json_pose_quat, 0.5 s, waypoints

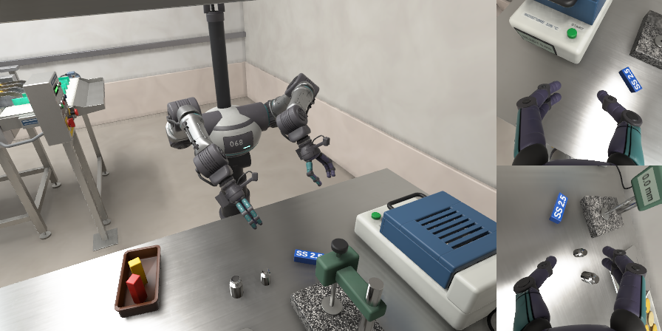R 544 -123 118, 64 33 -69, 76 -25 59, 51, tips 0 -31 96, 8 31 97, -8 31 97. L 491 97 139, 59 24 -77, 38 -93 0, 40, tips 0 26 96, 8 -25 97, -8 -25 97. Camera 1044 -317 593, -80 30 -52, 38 92 -6
{"right": {"position": [0.544, -0.123, 0.118], "rotation": [0.094, 0.692, 0.604, 0.384], "gripper": 0.051, "thumb": [0.000, -0.031, 0.096], "index": [0.008, 0.031, 0.097], "middle": [-0.008, 0.031, 0.097]}, "left": {"position": [0.491, 0.097, 0.139], "rotation": [0.067, -0.923, -0.180, -0.333], "gripper": 0.040, "thumb": [0.000, 0.026, 0.096], "index": [0.008, -0.025, 0.097], "middle": [-0.008, -0.025, 0.097]}}

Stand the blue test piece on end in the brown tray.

{"right": {"position": [0.575, -0.053, 0.060], "rotation": [-0.093, 0.848, 0.272, 0.446]}, "left": {"index": [0.008, -0.026, 0.097], "middle": [-0.008, -0.025, 0.096]}}
